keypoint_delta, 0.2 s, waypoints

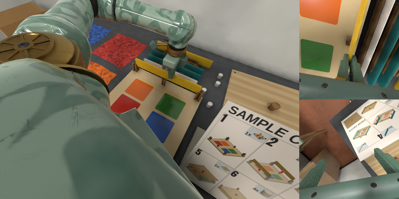R 498 171 -128, 0 100 0, -57 0 82, 110. L 95 416 388, 1 100 2, 53 -2 85, 5. Base. Head 55 58. Camera 508, 0 85 53, 100 0 0

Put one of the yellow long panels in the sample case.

R500500500 L500509500498501496503501505 B500500500
